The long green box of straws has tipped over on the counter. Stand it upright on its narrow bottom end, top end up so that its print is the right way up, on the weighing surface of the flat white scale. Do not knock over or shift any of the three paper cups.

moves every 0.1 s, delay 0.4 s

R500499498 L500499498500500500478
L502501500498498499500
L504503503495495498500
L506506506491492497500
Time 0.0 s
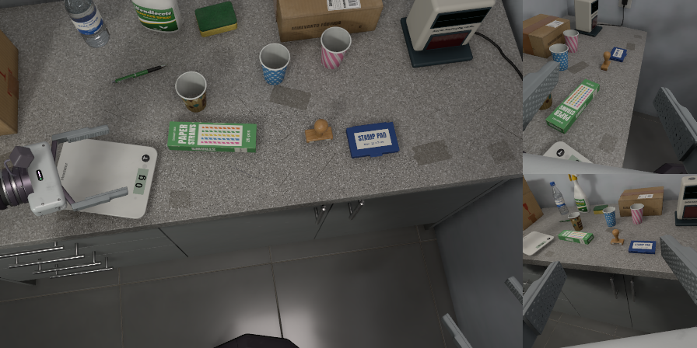C572 R585696263455524586588493547104e637722166 L441705322590525536534514407104e378709233

L508508509487489497500
L511511512483486496500
L513513515480484495500
L515515516478482494500
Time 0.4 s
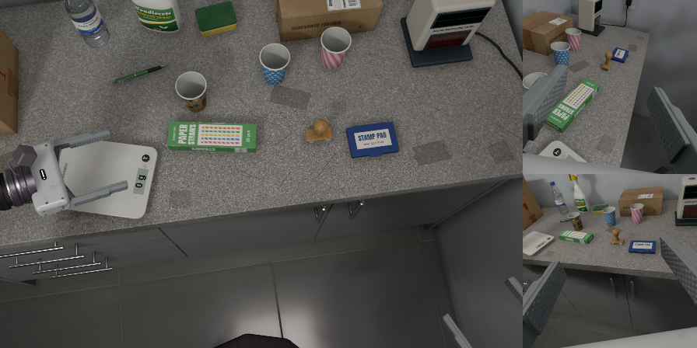C572 R584696263455525586588493547104e637722166 L442707323588525540539507408082e379711233

L515515517478481494500
L515515517478481493500
L515515517478481493500
L516515516478482494500e504494525
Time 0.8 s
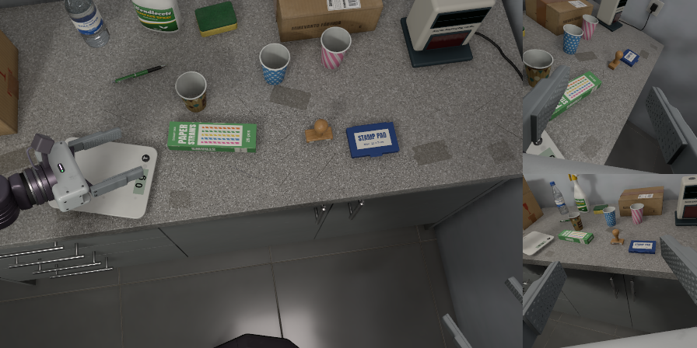C572 R585696263455525586588493548104e637722166 L447712330580531550558480421082e379714235

L516515516478482494500
L516515517478481494500
L515515516478481494500
L515515515478481494500
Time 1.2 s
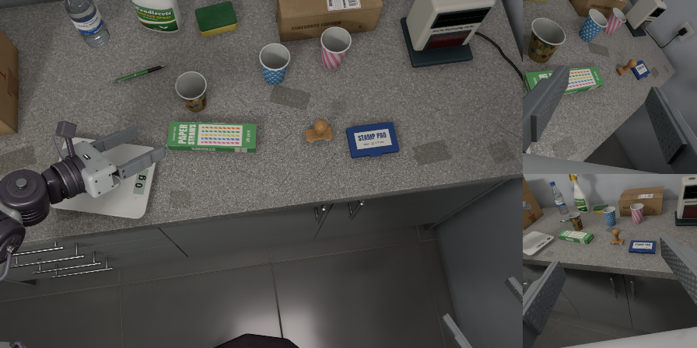C572 R584696263455525586588493548104e637722166 L454720338568543559573450453082e380713243

L515516514477481494500
L516516514477481494500
L516516513478481494500
L515517512478481493500
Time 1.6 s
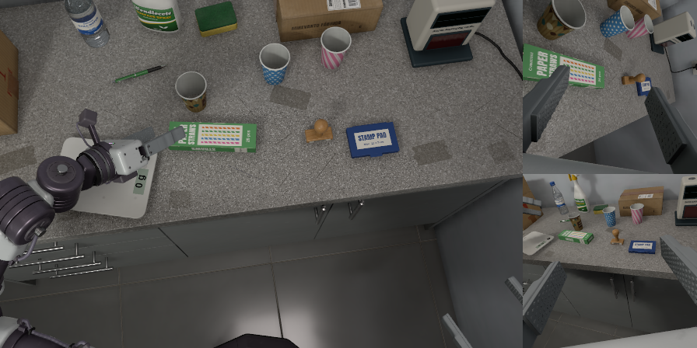C572 R585696263455525586588493548104e637722166 L460725344558555560575436486082e383707256

L514517510478481493500
L514516509477481494500
L513516508478482494500
L513517508478481494500
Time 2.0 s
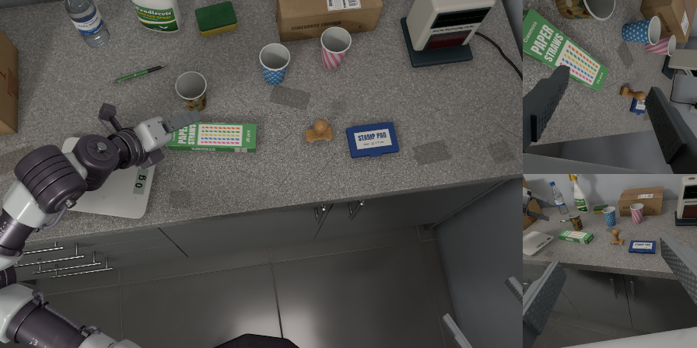C572 R585696263455525586588493547104e637722166 L466733350548569555568431526082e390701271

L512518506478481494500
L512518505478481494500
L511519503478482494500
L510518502479483494500
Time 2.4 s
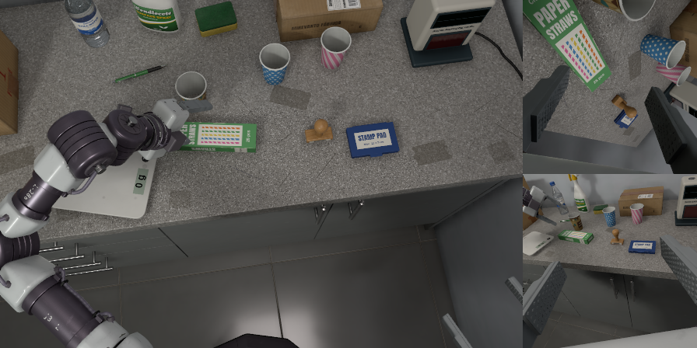C572 R585696263455525586588493547104e637722166 L471740355542580543550440563082e400698284

L509517500480483494500
L507515499483485495500
L505513498485488496500e514497510
L503509498489491497500e511495507
